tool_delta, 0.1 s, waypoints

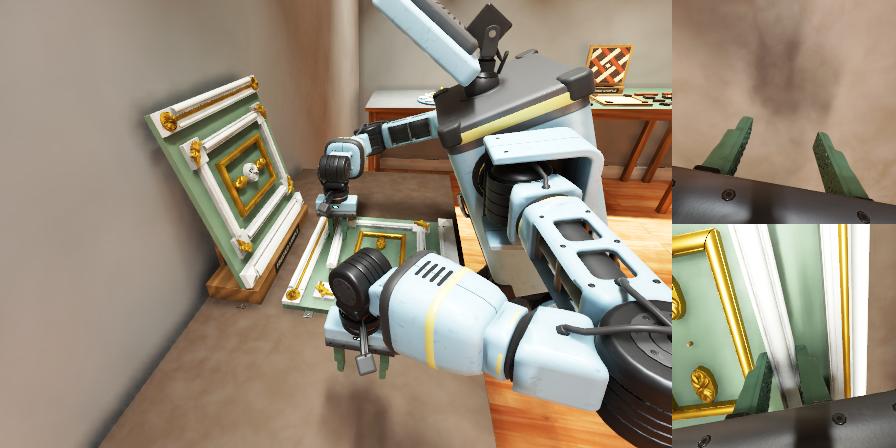R -18 546 786, 0 100 -2, -99 1 15, 25. L 21 525 345, 0 100 0, -97 0 22, 63. Base. Camera 623, -3 54 84, 100 5 0

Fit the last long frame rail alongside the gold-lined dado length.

R516500522500500507490 L499500500500500498500 B500500500
